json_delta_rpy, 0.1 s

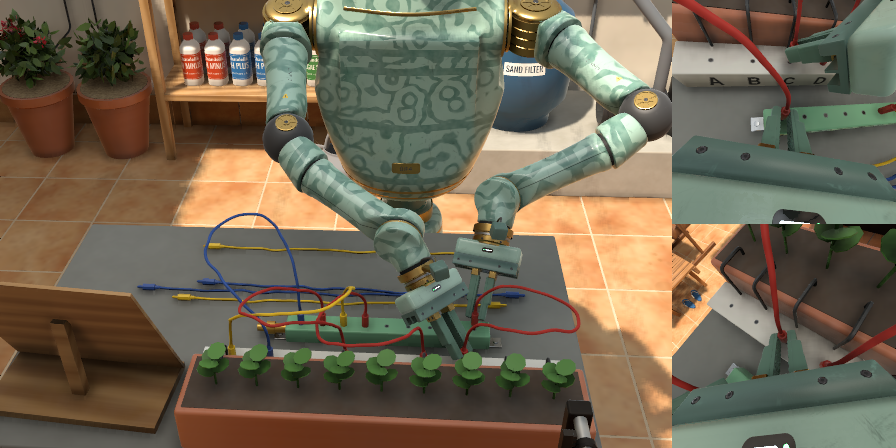R 643 102 73, 50 50 -71, 70 -71 0, 11. L 541 133 65, 69 -19 -69, -26 -97 0, 11. Base. Camera 1610 26 993, -81 -10 -57, -10 99 -3

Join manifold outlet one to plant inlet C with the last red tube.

{"right": {"position": {"x": -0.1, "y": 0.3, "z": -1.6}, "grip": 0.00}, "left": {"position": {"x": -0.2, "y": 0.1, "z": -1.5}, "grip": 0.00}}
